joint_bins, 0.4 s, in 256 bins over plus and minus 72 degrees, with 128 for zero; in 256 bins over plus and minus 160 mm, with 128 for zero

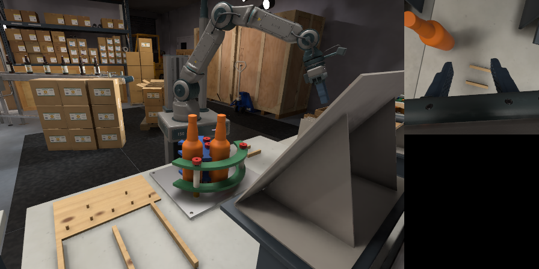R joints -36 27 2 86 -5 43 8, 571 381 331, 36 23 -90, 54 -84 0, 55. Torso joints 562. Base. Camera 1098 -338 470, -86 36 -36, 38 93 2

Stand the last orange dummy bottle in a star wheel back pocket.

120 150 132 94 126 135 126 127 128 128 128 128
